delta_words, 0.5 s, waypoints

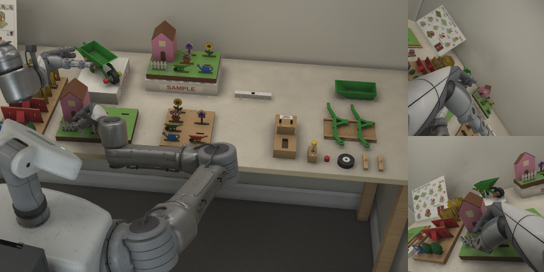R -417 1294 1429, -80 56 20, 21 -5 98, 5, tips 16 35 134, 17 66 135, 7 47 79, -11 44 70. L -342 983 1343, 83 21 51, 55 -30 -78, 104, tips 9 10 133, 25 -112 135, 6 -113 135, -11 -113 131. Base. Camera 1358, -1 69 72, 100 1 0

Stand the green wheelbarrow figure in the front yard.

R right 182 up 16 away 1 tipnear 2 ccw 1 tipright 9 close 1t500500500i500500500m500500501r500500501 L right 1 tipaway 0
